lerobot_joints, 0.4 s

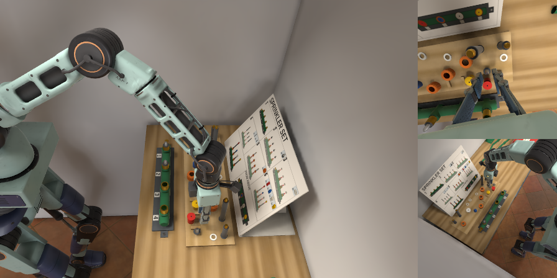R joints -6 52 -22 87 24 46 -32, 584 -89 65, 0 0 -100, 12 -99 0, 28. Torso joints 413. Base. Camera 507 -563 912, 10 69 -72, 100 -6 8
{"j1.pos": -5.8, "j2.pos": 51.8, "j3.pos": -22.1, "j4.pos": 87.0, "j5.pos": 24.1, "j6.pos": 46.1, "j7.pos": -32.2, "grip.pos": 20, "t1.pos": 412.9, "forward.pos": 0.0, "left.pos": 0.0, "turn_left.pos": 0.0}

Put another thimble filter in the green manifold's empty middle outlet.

{"j1.pos": -5.4, "j2.pos": 53.9, "j3.pos": -21.2, "j4.pos": 86.9, "j5.pos": 24.7, "j6.pos": 44.0, "j7.pos": -32.4, "grip.pos": 20, "t1.pos": 412.9, "forward.pos": -0.1, "left.pos": -0.1, "turn_left.pos": 0.0}
